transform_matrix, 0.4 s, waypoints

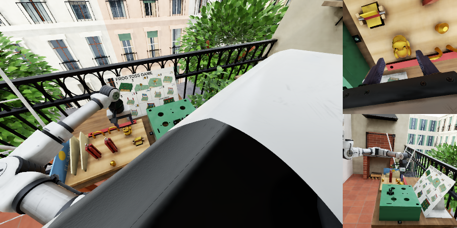R 720 -148 105, 1 -1 -100, 37 93 0, 71. Base. Camera 227 -55 639, 49 -47 -73, -69 -72 0
matrix: -0.929 0.371 0.012 0.720 0.371 0.929 -0.009 -0.148 -0.014 -0.004 -1.000 0.105; gripper: 0.071
base: 0.000 0.000 0.000

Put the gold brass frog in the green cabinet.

matrix: -0.932 0.362 0.009 0.720 0.362 0.932 -0.009 -0.145 -0.011 -0.005 -1.000 0.039
